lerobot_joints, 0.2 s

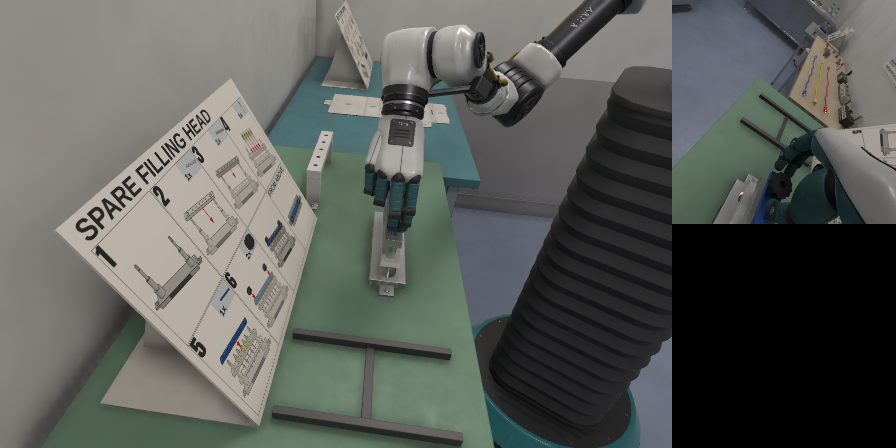R joints 30 24 87 40 -85 -26, 560 -334 134, -1 0 -100, 88 47 -1, 32, tips 15 23 125, 24 70 126, 7 70 125, -10 40 66, -21 40 59. Torso joints 436. Base. Camera 1023 -122 470, -66 -46 -59, -60 79 6
{"j1.pos": 30.1, "j2.pos": 23.9, "j3.pos": 87.4, "j4.pos": 40.3, "j5.pos": -85.0, "j6.pos": -25.7, "grip.pos": 34, "thumb_x.pos": 14.7, "thumb_y.pos": 23.1, "thumb_z.pos": 124.8, "index_x.pos": 23.8, "index_y.pos": 70.4, "index_z.pos": 125.6, "middle_x.pos": 6.5, "middle_y.pos": 70.1, "middle_z.pos": 125.2, "ring_x.pos": -9.7, "ring_y.pos": 40.0, "ring_z.pos": 65.9, "little_x.pos": -21.3, "little_y.pos": 39.8, "little_z.pos": 58.6, "t1.pos": 435.9, "forward.pos": 0.0, "left.pos": 0.0, "turn_left.pos": 0.0}

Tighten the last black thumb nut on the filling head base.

{"j1.pos": 39.7, "j2.pos": 25.4, "j3.pos": 72.6, "j4.pos": 54.4, "j5.pos": -94.7, "j6.pos": -54.9, "grip.pos": 33, "thumb_x.pos": 14.6, "thumb_y.pos": 22.9, "thumb_z.pos": 124.8, "index_x.pos": 23.7, "index_y.pos": 69.7, "index_z.pos": 125.5, "middle_x.pos": 6.5, "middle_y.pos": 70.2, "middle_z.pos": 125.2, "ring_x.pos": -9.7, "ring_y.pos": 40.0, "ring_z.pos": 65.6, "little_x.pos": -20.8, "little_y.pos": 39.9, "little_z.pos": 59.0, "t1.pos": 435.9, "forward.pos": 0.0, "left.pos": -0.1, "turn_left.pos": 0.0}
